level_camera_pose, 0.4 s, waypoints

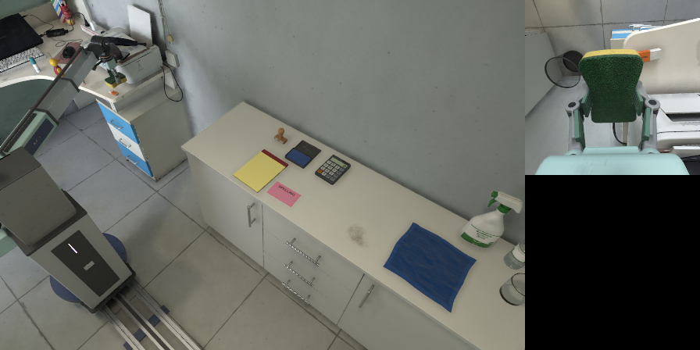R -885 1147 1705, 0 100 0, -76 0 64, 55. Base. Camera 1648, -1 77 64, 100 1 0
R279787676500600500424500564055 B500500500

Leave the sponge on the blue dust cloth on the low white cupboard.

R305784659500600500424500564052
